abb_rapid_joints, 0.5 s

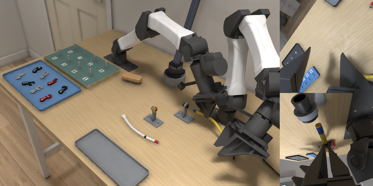R joints 79 53 44 50 84 -9, 161 270 70, 0 56 -83, -100 0 0, 8. L joints -52 -18 135 45 54 71, 307 397 116, 62 -16 -77, -72 -50 -48, 75. Camera 842 585 710, -57 -55 -61, -70 72 1
T_ROB_R: MoveAbsJ [78.8,52.7,43.6,50.1,83.7,-9.1], vmax, fine, tool0;
T_ROB_R: g_MoveTo 8.2;
T_ROB_L: MoveAbsJ [-51.7,-18.2,135.1,44.7,54.2,71.4], vmax, fine, tool0;
T_ROB_L: g_MoveTo 75.0;

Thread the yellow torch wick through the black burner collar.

T_ROB_R: MoveAbsJ [78.7,53.4,38.8,55.1,83.8,-9.1], vmax, fine, tool0;
T_ROB_R: g_MoveTo 5.8;
